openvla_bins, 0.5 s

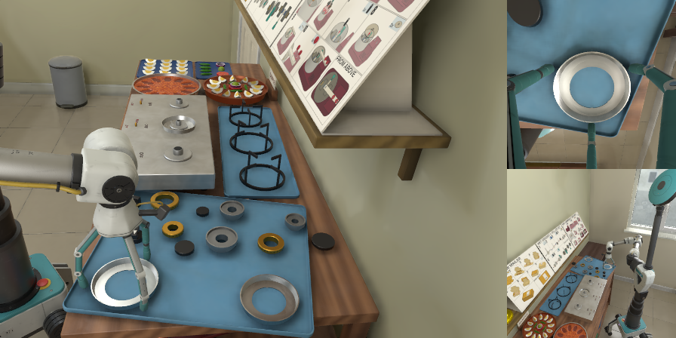R -258 224 831, -7 85 53, -35 47 -81, 141, tips 0 -77 199, 67 38 200, -67 39 200. Base. Camera 665, 8 -85 -53

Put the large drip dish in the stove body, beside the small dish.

128 128 128 128 128 128 160 128 138 128 121 124 128 138 122 128 128 128 128
